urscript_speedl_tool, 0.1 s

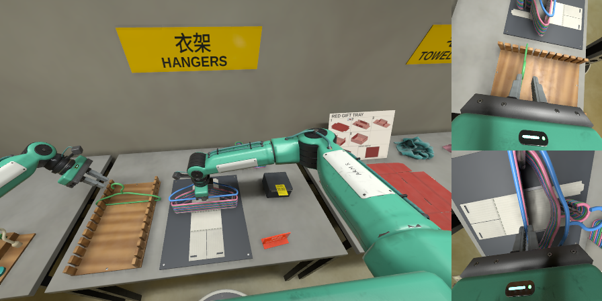R -93 626 379, 0 100 2, -11 -2 99, 6. L -506 552 401, 56 82 7, 11 1 -99, 22. Base. Camera 744, 0 68 73, 100 0 0

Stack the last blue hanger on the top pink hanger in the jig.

speedl(in_tool([-0.001, 0.000, 0.087, -0.04, -0.01, -0.01]), a=5) # right
rq_move(255) # right
speedl(in_tool([-0.001, -0.024, 0.095, 0.00, 0.00, 0.00]), a=5) # left
rq_move(205) # left
set_base([0.000, 0.000, 0.00])
